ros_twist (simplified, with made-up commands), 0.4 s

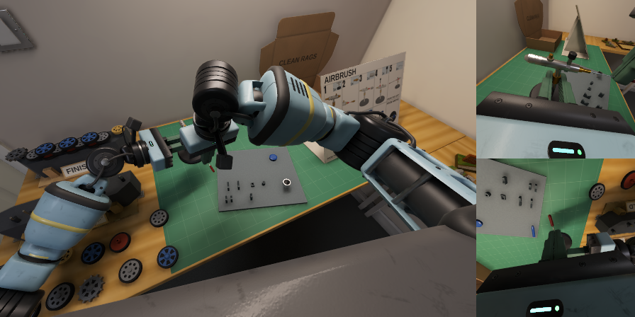R 474 6 993, 20 19 -96, -39 92 10, 0. L 573 48 970, 41 -89 -21, -91 -38 -14, 13. Base. Head -11 50. Camera 172 -15 1344, 62 -13 -77, -20 -98 0

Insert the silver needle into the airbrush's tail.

right_twist: {linear: {x: 0.061, y: 0.024, z: 0.009}, angular: {x: 0.00, y: 0.00, z: 0.00}}
right_gripper: {position: 0.000}
left_twist: {linear: {x: 0.000, y: 0.000, z: 0.000}, angular: {x: 0.00, y: 0.00, z: 0.00}}
left_gripper: {position: 0.000}
cmd_vel: {linear: {x: 0.000, y: 0.000}, angular: {z: 0.000}}
head: {pan: 0.00, tilt: 0.00}
